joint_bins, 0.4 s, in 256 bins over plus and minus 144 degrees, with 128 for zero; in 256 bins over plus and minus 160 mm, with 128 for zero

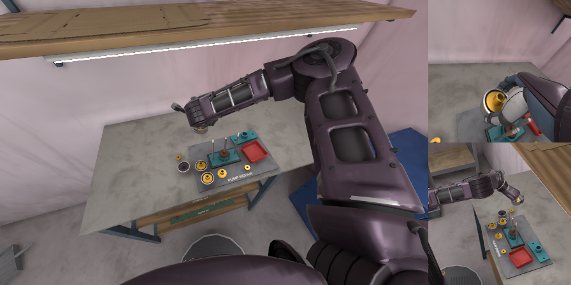R joints 108 17 -121 107 57 -73 144, 542 -8 1114, 20 26 -94, 79 -61 0, 50, tips 15 7 105, 20 69 105, 5 70 105, -9 35 47, -18 35 43. Torso joints 807. Base. Head -7 52. Camera 128 -10 1522, 62 -8 -78, -12 -99 0

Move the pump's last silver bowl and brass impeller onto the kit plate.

118 123 126 120 121 130 131 109 127 127 129 128 128 128 128 128 128 128 128 128 128 128 128 120 128 128 128 128 128
